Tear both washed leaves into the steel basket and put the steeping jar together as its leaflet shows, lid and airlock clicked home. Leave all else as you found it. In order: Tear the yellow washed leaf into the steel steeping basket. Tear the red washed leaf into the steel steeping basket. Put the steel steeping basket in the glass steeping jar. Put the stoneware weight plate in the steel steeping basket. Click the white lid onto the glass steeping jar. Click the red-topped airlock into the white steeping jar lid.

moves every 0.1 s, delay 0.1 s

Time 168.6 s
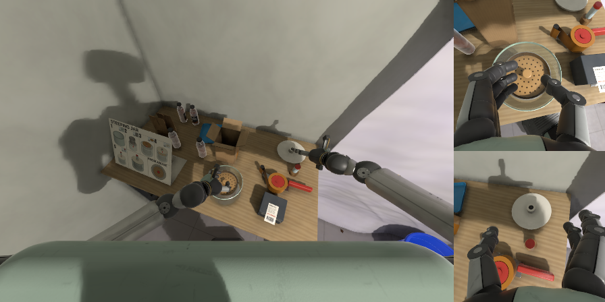C554 R602656363506568573600500492126t500429646i523595635m500573647r477595635e635584245 L492660323537574555583500444040t500529645i523472646m500472646r477472647e393622243 E500554

Rt500496499i500506496r500508494
R499500500t500500499i500505496m500498500 L498499499
R499503503t500505499m500494500 L493497502500499500500
R500509507t500508499i500502498m500491500e491517502 L487493506500497500500
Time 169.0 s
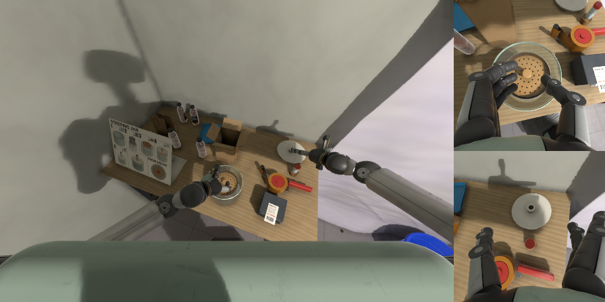C554 R602657364506568573600500492126t500427646i523601630m500571647r477603629e634586246 L490660323537574556584500445040t500529645i523472646m500472646r477472647e393622243 E500554

R501517513t500510500m500490500e482532502 L477489512501495500500
R502525519t500510500m500490500e474542504 L469485517501493500500
R503531524t500509500m500490500e468545509 L465483518501493500500
R503534527t500507500m500489500e469536517 L466484518501493500500
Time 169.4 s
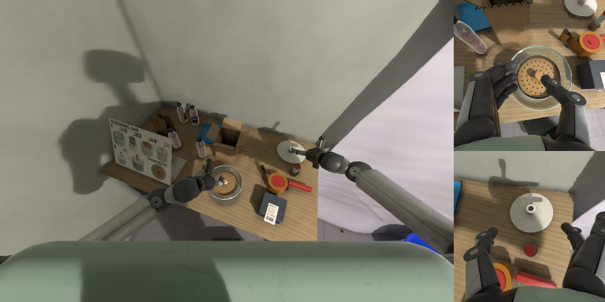C554 R604667373506569573600500492102t500439645i523602629m500558647r477603629e624602248 L479654330532574560588500453040t500529645i523472646m500472646r477472647e389619243 E500554

R503536528501499500500t500506500m500489500 L473488514501494500500
R503534528t500506500m500489500 L483492509501496500500
R503532525t500507500m500489500 L492496503
R503527522t500508499m500489500 L497498500
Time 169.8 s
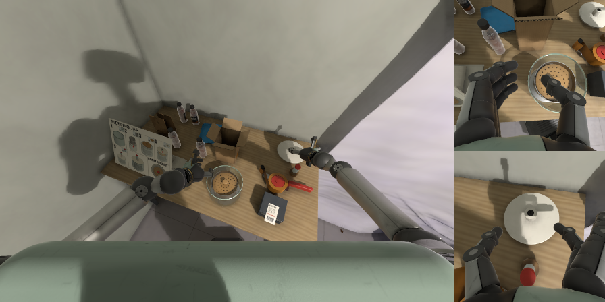C554 R605683385505568573600500493082t500445646i523602629m500545647r477603629e613611258 L471651335528573562591501458040t500529645i523472646m500472646r477472647e386618243 E500554

R502519516500500500500t500508499m500495500 L499499499
R502511510t500509500m500496500
R501505503t500509500
R500501500t500500501
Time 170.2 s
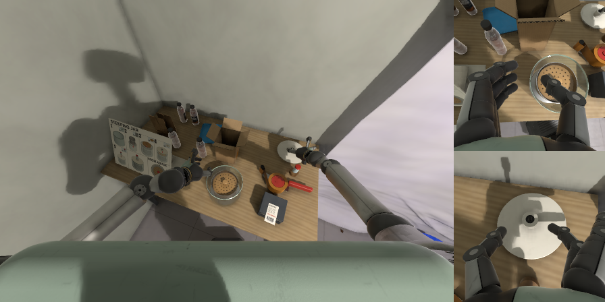C554 R606690390505568573600500494067t500454645i523602629m500539647r477603629e608613265 L470651335528573562591501458040t500529645i523472646m500472646r477472647e386618243 E500554

Rt500503500i500498502m500489499r500499501
Rt500500499i500501500m500499500r500499500
Rt500504499
Rt500504499
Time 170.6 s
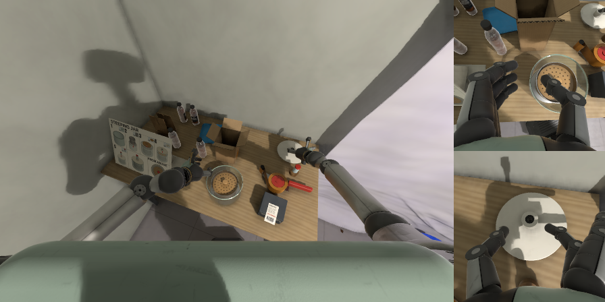C554 R606690390505568573600500493061t500456645i523603629m500535647r477600631e607613265 L470651335528573562591501458040t500529645i523472646m500472646r477472647e386618243 E500554

Rt500504500
Rr500502498 L499500499
hold
Rr500502498
hold
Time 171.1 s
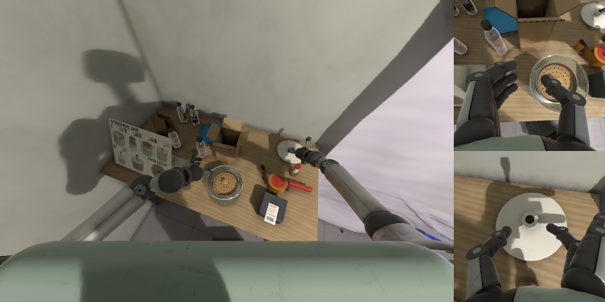C554 R606690390505568573600500493060t500460645i523602630m500537647r477596635e607613265 L470651335528573562591501458040t500529645i523472646m500472646r477472647e386618243 E500554

Rr500502498
R500501501r500503497
R500505505499500500500
R501511509498500500500
R501515512498500500500r500505496
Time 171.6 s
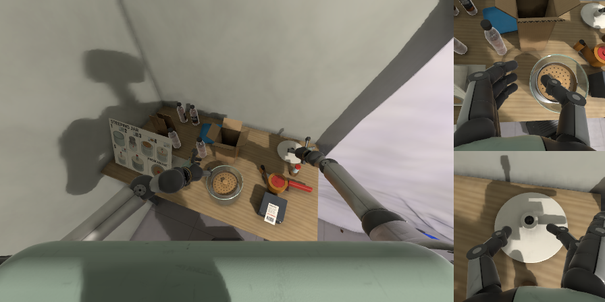C554 R607693393505570572600500493059t500460645i523602630m500537647r477595636e605613269 L470651335528573562591501458040t500529645i523472646m500472646r477472647e386618243 E500554

R501516512498500500500
R499515509
R499513507r500504496
R500511505r500504496
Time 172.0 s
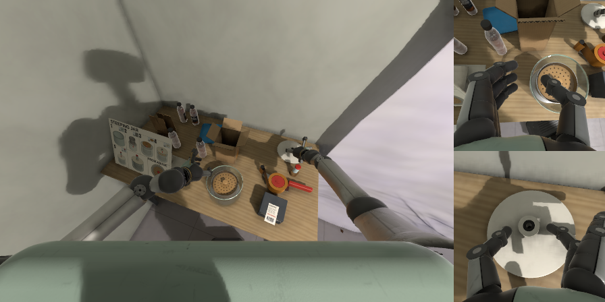C554 R607700397504571571600500494059t500460645i523602630m500537647r477599632e598613278 L470651335528573562591501458040t500529645i523472646m500472646r477472647e386618243 E500554

R500507504
R500503501r500503498
hold
Rr500504496
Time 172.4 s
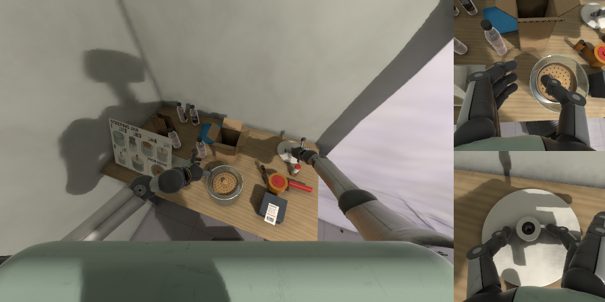C554 R608702398505571571600500494059t500460645i523602630m500537647r477601631e595612281 L470651335528573562591501458040t500529645i523472646m500472646r477472647e386618243 E500554

Rt500503500i500501499m500496500r500502498
Rt500505500m500495500
Rm500495500
Rt500505500m500495500
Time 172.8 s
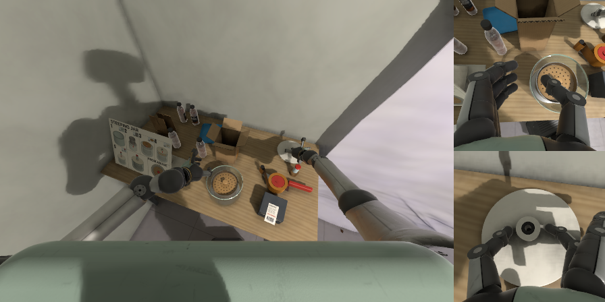C554 R608702398505571571600500493051t500464645i523601630m500533647r477602629e595612281 L470651335528573562591501458040t500529645i523472646m500472646r477472647e386618243 E500554

Rt500505500m500495500
Rt500505500m500495500
Rt500505500m500495500
Rt500505500m500494500
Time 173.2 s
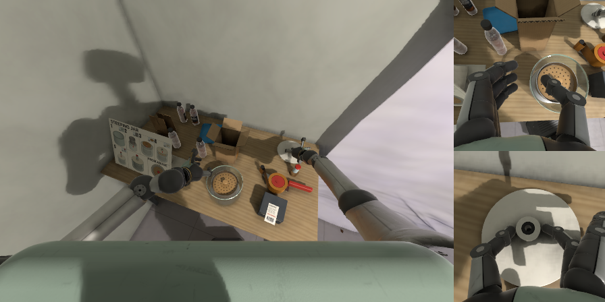C554 R608702398505571571600500493042t500468645i523601630m500528647r477602629e595612281 L470651335528573562591501458040t500529645i523472646m500472646r477472647e386618243 E500554

Rt500505500m500494500
Rt500505500m500494500
Rt500505500m500494500
Rt500505499i500501499m500491497
Rt500516495i500498501m500475490r500495504
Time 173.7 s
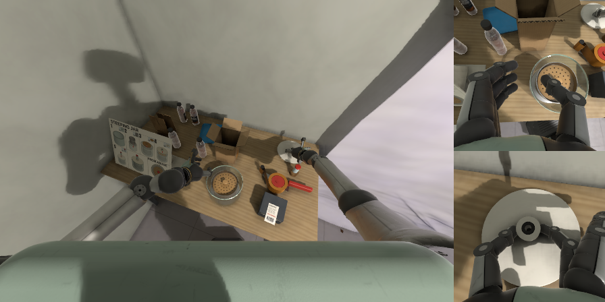C554 R608702398505571571600500493033t500472645i523601630m500523647r477602629e595612281 L470651335528573562591501458040t500529645i523472646m500472646r477472647e386618243 E500554

Rt500526490i500495504m500462480r500494505
Rt500528488i500493505m500460478r500494505
R499498499t500529488i500495504m500459478r500494505
Ri500497502r500494505
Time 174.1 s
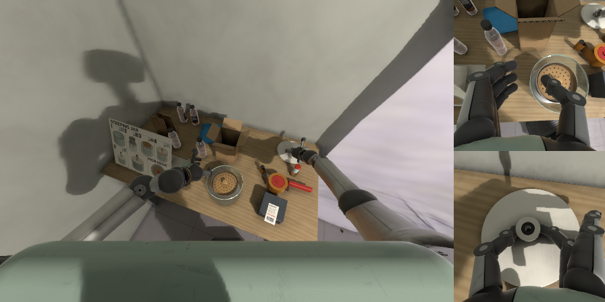C554 R607702398505571571600500493030t500474644i523591639m500522646r477596635e595612281 L470651335528573562591501458040t500529645i523472646m500472646r477472647e386618243 E500554

Ri500499501r500493505
Ri500499501
R499495499i500498502r500493505
R499488499
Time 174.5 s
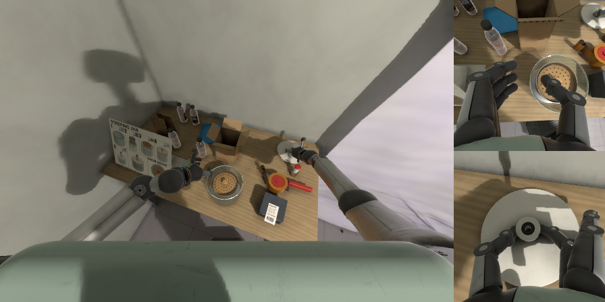C554 R607701398505571571600500493030t500474645i523590639m500522646r477594636e595612281 L470651335528573562591501458040t500529645i523472646m500472646r477472647e386618243 E500554

R497481497
R493475493500498500500e519498484
R485469490499496500500i500498501r500495503e523496481
R478463486499495499500e523495478
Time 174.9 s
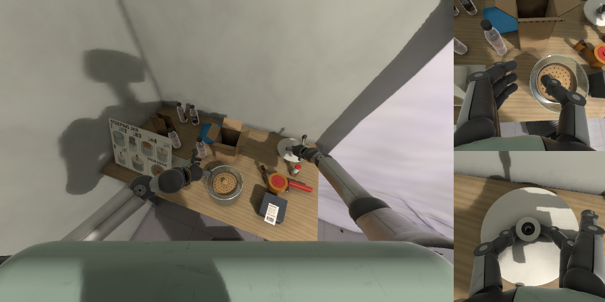C554 R604691396503571570600500496030t500474645i523587641m500521646r477593637e603612273 L470651335528573562591501458040t500529645i523472646m500472646r477472647e386617243 E500554

R473460482499494499500e522495477
R471460479499494500500i500498501r500493504e520494480
R469463476498493500500
R468466474498492500500i500497501
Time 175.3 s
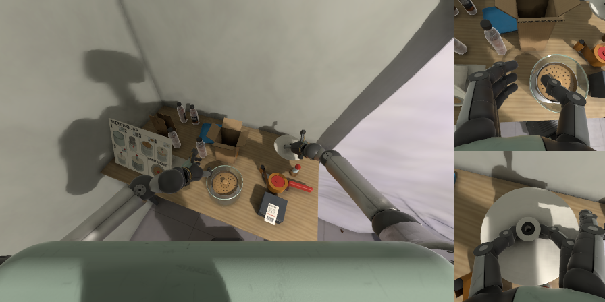C554 R591675387498573569600499505030t500474645i523585642m500521646r477592637e613609263 L470651335528573562591501458040t500529645i523472646m500472646r477472647e386618243 E500554

R467470473498492500500
R465473471497492500500i500497501r500493504
R464476469497491500500i500496502e509493491
R463479467498491500500e509493492
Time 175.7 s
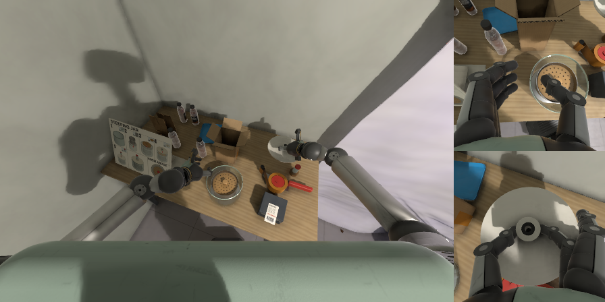C554 R574663373489575565598498519030t500474645i523580644m500521646r477592637e618607257 L470651335528573562591501458040t500529645i523472646m500472646r477472647e386618243 E500554

R462484466498491501500
R461487466498490501500
R461490466498490501500 L500499499
R460493466498490501500
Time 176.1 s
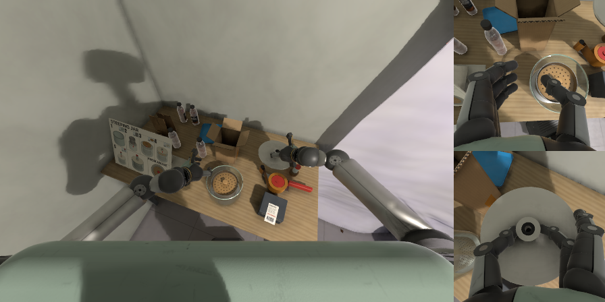C554 R560658360481577561595500531030t500474645i523579645m500521646r477592637e620606253 L470651335528573562591501458040t500529645i523472646m500472646r477472647e386618243 E500554

R460495466499491501500
R460497466499491501500e497504495
R459499465499490501500e496505495
R460500467500491500500e494508495
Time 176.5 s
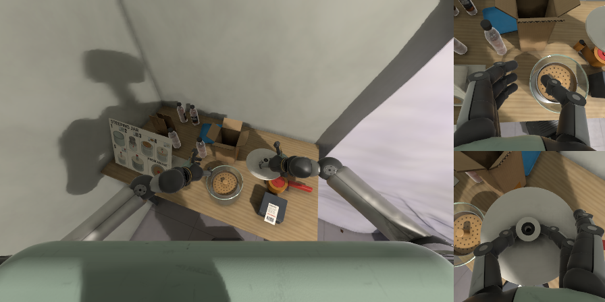C554 R542657345472577557590501544030t500474645i523579645m500521646r477592637e619608251 L471651335528573562591501458040t500529645i523472646m500472646r477472647e387618243 E500554

R459501466501491501500
R460503466501491501500
R459504466501491501500
R460505466502491501500
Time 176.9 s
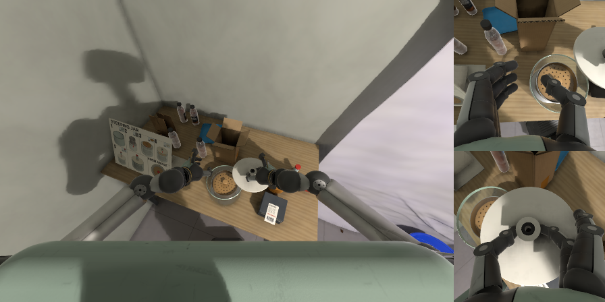C554 R524659331464577553583501555030t500474645i523579645m500521646r477592637e614613246 L471651335528573562591501458040t500529645i523472646m500472646r477472647e387618243 E500554

R463506467502492501500
R466506468502493501500
R472505474502494501500e491508488
R480504480501496501500
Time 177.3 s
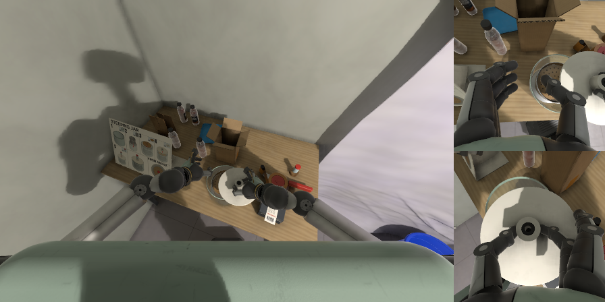C554 R510662318457575551577500564030t500474645i523579645m500521646r477592637e609618239 L471651335528573562591501458040t500529645i523472646m500472646r477472647e387618243 E500554

R489502489501498500500
R496500495501499500500
hold
hold
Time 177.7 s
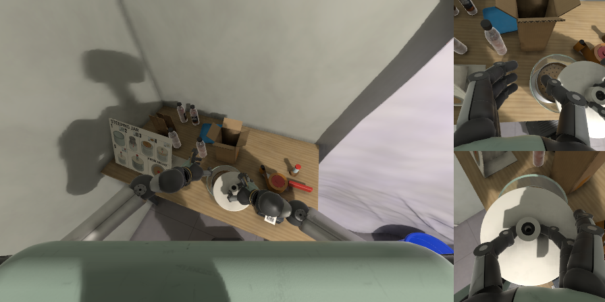C554 R507662315456574551575500566030t500474645i523579645m500521646r477592637e608619238 L471651335528573562591501458040t500529645i523472646m500472646r477472647e387618243 E500554

hold
hold
R500500499
R501500499
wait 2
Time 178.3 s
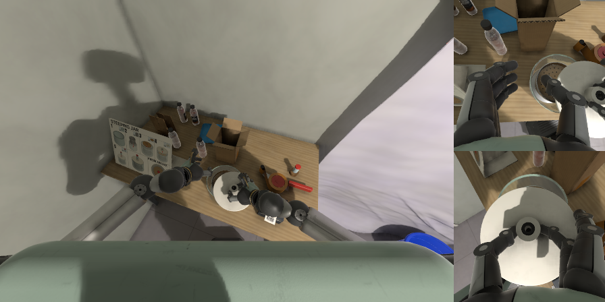C554 R507663315456574551575500566030t500474645i523579645m500521646r477592637e608619237 L471651335528573562591501458040t500529645i523472646m500472646r477472647e387618243 E500554

hold
R496500505499500499500
R491502511498500498500
R487503518497500497500
R485503522497500496500
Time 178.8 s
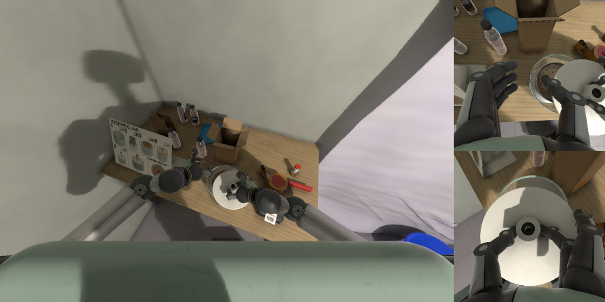C554 R504664320458577549575500566030t500474645i523579645m500521646r477592637e602622243 L471651335528573562591501458040t500529645i523472646m500472646r477472647e387618244 E500554

R484503523497500496500
R484503520497500496500
R489505513498500497500
R495506506499500498500
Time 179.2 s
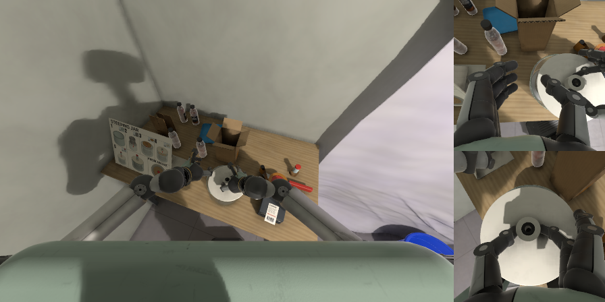C554 R498665328462580546575498566030t500474645i523579645m500521646r477592637e591627252 L471651335528573562591501458040t500529645i523472646m500472646r477472647e387618243 E500554

R498506502
R499505502
R498503503
R496500503e497500506
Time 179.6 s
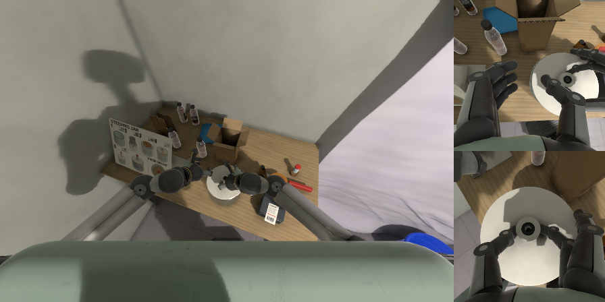C554 R497668330463581545575498566030t500474645i523579645m500521646r477592637e589628253 L471651335528573562591501458040t500529645i523472646m500472646r477472647e387618243 E500554

R496499503e497500506
R497500503e498500504
R498501501502500502500
R499502500503500504500
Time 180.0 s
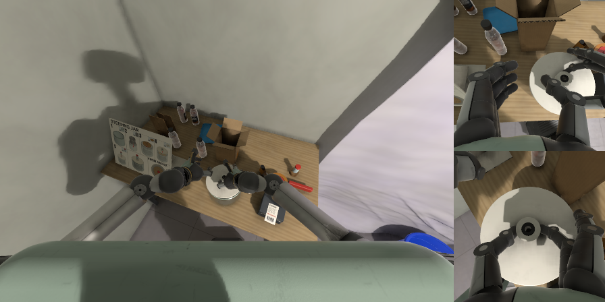C554 R495669331462580546575498566030t500474644i523579645m500522646r477592637e589627255 L471651335528573563591501458040t500529645i523472646m500472646r477472647e387618243 E500554

R500504499504500504500
R500504499504500503500
R500504499504500503500
R500505499503500503500
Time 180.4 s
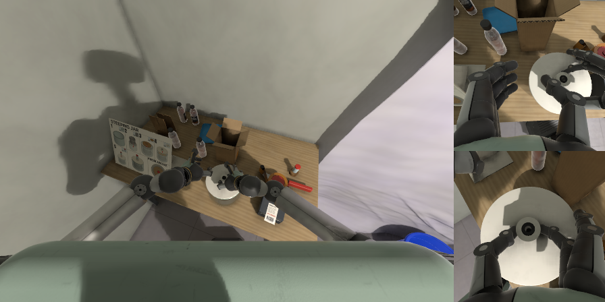C554 R496671331459576550575498566030t500474644i523579645m500522646r477592637e594625253 L470651335528573562591501458040t500529645i523472646m500472646r477472647e387618243 E500554

R500506500502500502500
R500508500
R500511500
R500513500
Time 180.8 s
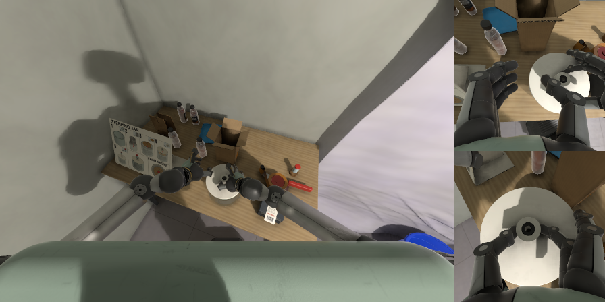C554 R496671331457574552575498566030t500474644i523579645m500522646r477592637e595625253 L470651336528573563591501458040t500529645i523472646m500472646r477472647e387618244 E500554

hold
hold
R500507500
R500503500
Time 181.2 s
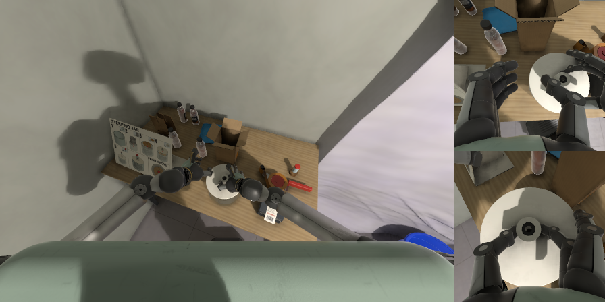C554 R496671331457574552575497566030t500474644i523579645m500522646r477593637e595625253 L471651336528573563591501458040t500529645i523472646m500472646r477472647e387618244 E500554

R500500500e500499504
R499498500
hold
hold
